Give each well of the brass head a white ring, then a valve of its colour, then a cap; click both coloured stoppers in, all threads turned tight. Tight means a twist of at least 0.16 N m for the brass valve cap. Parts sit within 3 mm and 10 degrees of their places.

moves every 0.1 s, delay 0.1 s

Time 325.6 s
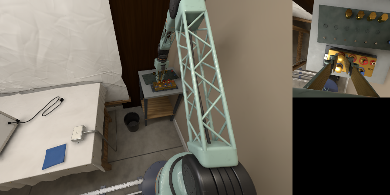C550 R536693474500600500597500526028e540520395

R501500499500500500510
R501500499500498500500
R500500499500494500500
R500500500500481500500
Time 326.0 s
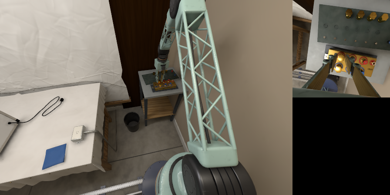C550 R536692474500600500596500529038e540520395

R500500500500467500500
R500500500500460500500
R500500500500459500500
R500500500500460500500
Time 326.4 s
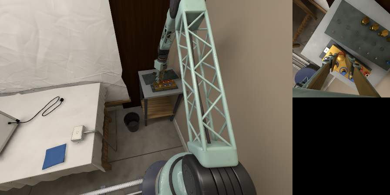C550 R536692474500600500566500575038e540520395

R500500500500460500500
R500500500500460500500
R500500500500460500500
R500500500500460500500
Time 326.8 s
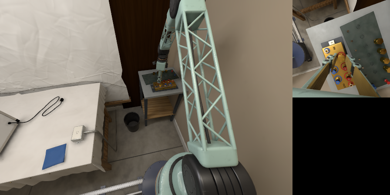C550 R536693474500600500511500599038e540520395

R500500500500460500500
R500500500500459500500
R500500500500460500500
R500500500500460500500
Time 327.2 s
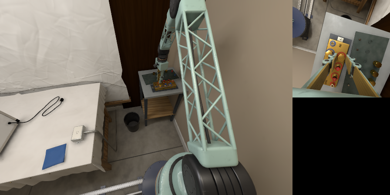C550 R536692474500600500452500588038e540520395

R500500500500460500500
R500500500500460500500
R500500500500460500500
R500500500500460500500
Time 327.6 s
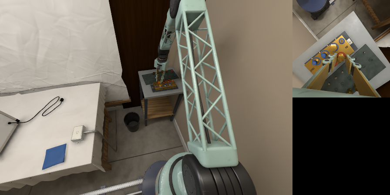C550 R536692474500600500410500544038e541520395

R500500500500460500500
R500500500500460500500
R500501500500460500500
R500501500500460500500
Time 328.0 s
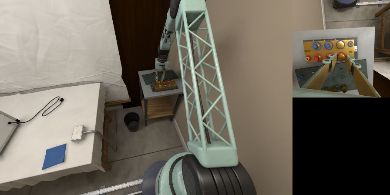C550 R536693474500600500401500485038e541520395

R500500500500460500500
R500499500500459500500
R500500500500460500500
R500500500500460500500
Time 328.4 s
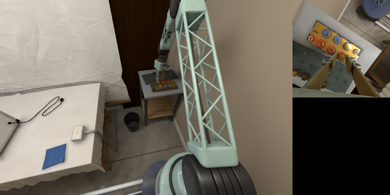C550 R536693474500600500428500431038e541520395

R500500500500460500500
R500500500501460500500
R500500500501460500500
R500500500500460500500
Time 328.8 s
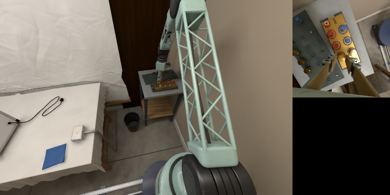C550 R536693474500600500481500402038e541520395

R500500500500460500500
R500501500500460500500
R500500500500460500500
R500500500500460500500
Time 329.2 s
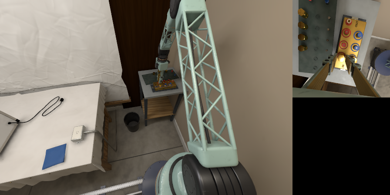C550 R536693474500600500541500409038e541520395

R500500500500464500484
R500500500500478500500
R500500500500496500500
R500500500500518500500
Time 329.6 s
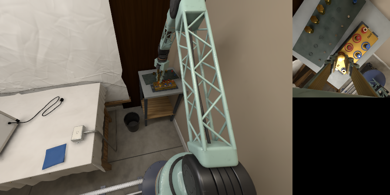C550 R536693474500600500569500427028e541520395

R500500500500535500500
R500500500500541500500
R500500500500542500490
R500500500500541500500
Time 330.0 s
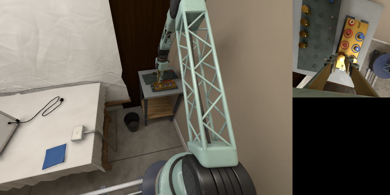C550 R536693474500600500519500402028e541520395

R500500500500541500500
R500500500500540500500
R500500500500540500500
R500500500500541500500
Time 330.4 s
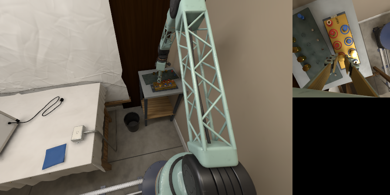C550 R536693474500600500459500409028e541520395

R500500500500541500500
R500500500500541500500
R500500500500541500500
R500500500500541500500
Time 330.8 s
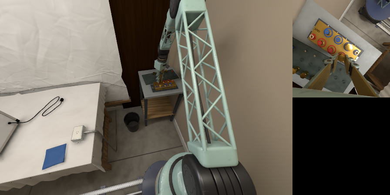C550 R536693474500600500413500450028e540520395

R500500500500541500500
R500500500500540500500
R500500500500540500500
R500500500500541500500
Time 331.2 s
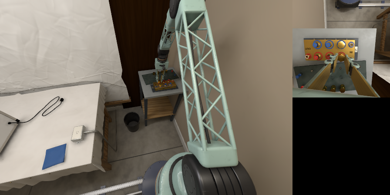C550 R536693474500600500400500510028e540520395

R500500500500541500500
R500500500500541500500
R500500500500541500500
R500500500500540501500
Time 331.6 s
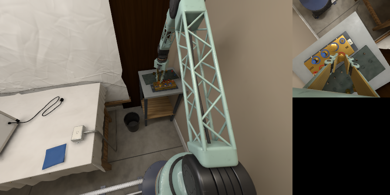C550 R536693474500600500425500566028e540520395

R500500500500541501500
R500500500500541500500
R500500500500541500500
R500500500500541500500
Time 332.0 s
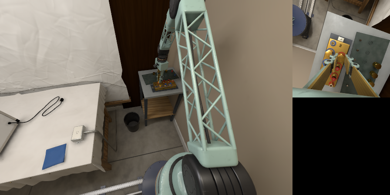C550 R536693474500600500477500597028e540520395

R500500500500541500500
R500500500500541500500
R500500500500540500500
R500500500500540500500
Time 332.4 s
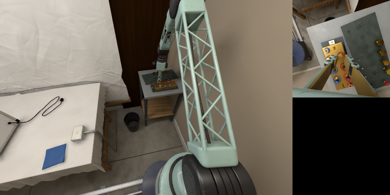C550 R536693474500600500538500593028e540520395

R500500500500541500500
R500500500500541500500
R500500500501541500500
R500500500500541500500
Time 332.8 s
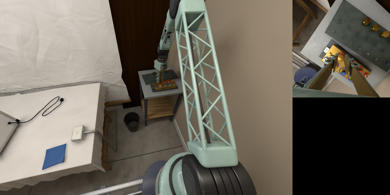C550 R536693474500600500585500553028e540520395

R500500500500533500500
R500500500501516500500
R500500500500504500500
hold
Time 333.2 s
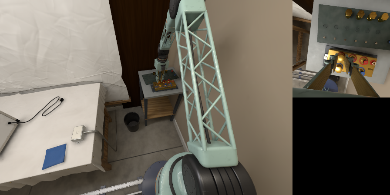C550 R536693474500600500597500526028e540520395

hold
R500500500500498500510
R500500500500494500500
R500500500500481500500
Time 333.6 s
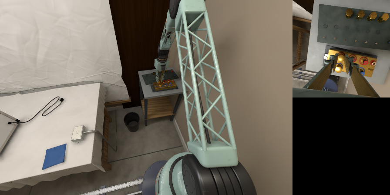C550 R536693474500600500596500529038e540520395

R500500500500467500500
R500500500500460500500
R500500500500459500500
R500500500500460500500
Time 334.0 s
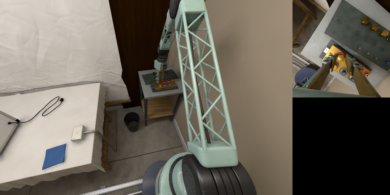C550 R536693474500600500566500575038e540520395

R500500500500460500500
R500500500500460500500
R500500500500460500500
R500500500500460500500
